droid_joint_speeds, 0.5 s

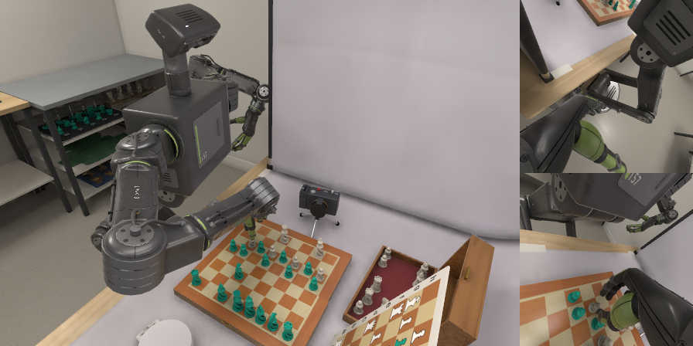R joints 93 58 -104 130 115 -57 -59, 265 -124 829, 1 1 -100, -50 87 0, 23, tips 15 28 125, 24 66 125, 7 65 125, -10 40 66, -21 39 60. L joints 85 137 -106 137 112 -99 -19, -15 346 856, -85 -20 -48, -49 63 60, 96, tips 15 12 123, 21 -106 124, 4 -106 125, -13 -107 122, -28 -104 102. Torso joints 314. Base. Camera 527 -740 1453, -30 78 -55, 94 35 -1

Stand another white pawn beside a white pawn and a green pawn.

[0.35, -0.09, 0.17, -0.24, 0.27, -0.07, 0.44, 0.76, 0.000, 0.000, 0.000, 0.000, 0.000, 0.000, 0.000, 0.000, 0.000, 0.000, 0.000, 0.000, 0.000, 0.000, 0.000, 0.00, 0.00, 0.00, 0.00, 0.00, 0.00, 0.00, 0.00, 0.000, 0.000, 0.000, 0.000, 0.000, 0.000, 0.000, 0.000, 0.000, 0.000, 0.000, 0.000, 0.000, 0.000, 0.000, 0.000, 0.000, 0.000, 0.000]
